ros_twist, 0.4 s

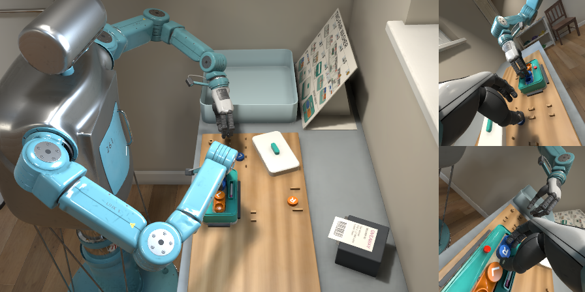R 423 5 93, 0 -1 -100, -1 100 -1, 33, tips 15 23 124, 24 71 125, 6 71 125. L 426 187 130, 0 -24 -97, -43 88 -22, 33, tips 15 -23 125, 24 -71 125, 6 -71 125. Base. Camera 513 -891 1067, -7 73 -68, 100 5 -5

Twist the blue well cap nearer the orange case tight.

right_twist: {linear: {x: 0.002, y: 0.002, z: 0.001}, angular: {x: 0.01, y: 0.00, z: 1.84}}
right_gripper: {position: 0.033}
right_thumb: {thumb_x: 0.000, thumb_y: 0.000, thumb_z: 0.000}
right_index: {index_x: 0.000, index_y: 0.000, index_z: 0.000}
right_middle: {middle_x: 0.000, middle_y: 0.000, middle_z: 0.000}
left_twist: {linear: {x: 0.000, y: 0.000, z: 0.000}, angular: {x: 0.00, y: 0.00, z: 0.00}}
left_gripper: {position: 0.033}
left_thumb: {thumb_x: 0.000, thumb_y: 0.000, thumb_z: 0.000}
left_index: {index_x: 0.000, index_y: 0.000, index_z: 0.000}
left_middle: {middle_x: 0.000, middle_y: 0.000, middle_z: 0.000}
cmd_vel: {linear: {x: 0.000, y: 0.000}, angular: {z: 0.000}}
